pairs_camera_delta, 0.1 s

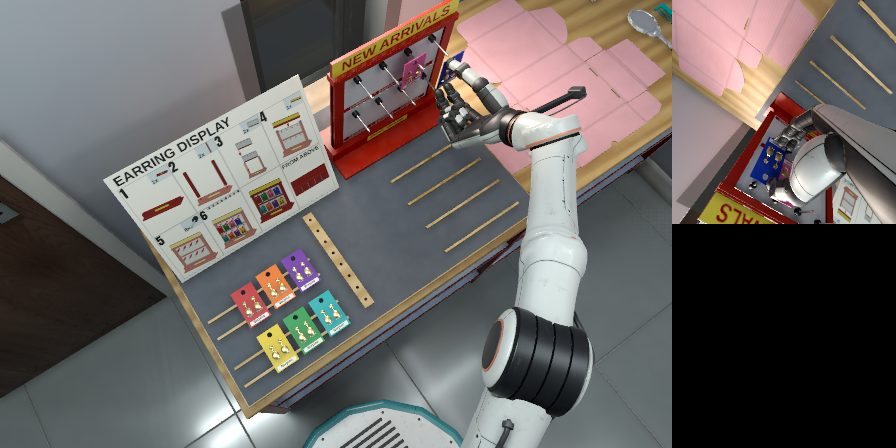R 236 -297 1035, -56 -77 31, 1 37 93, 64, tips 21 25 177, 33 109 178, 9 113 178, -14 61 80, -31 59 72. Base. Camera 1096, 0 -36 -93

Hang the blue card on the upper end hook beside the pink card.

position x=-2 y=+1 z=-1 grip=-15 thumb thumb_x=+1 thumb_y=+13 thumb_z=-2 index index_x=+0 index_y=-4 index_z=+0 middle middle_x=+0 middle_y=-7 middle_z=-1 ring ring_x=+0 ring_y=+0 ring_z=+0 little little_x=+1 little_y=+0 little_z=+1 | base forward=+0 left=+0 turn_left=+0.0
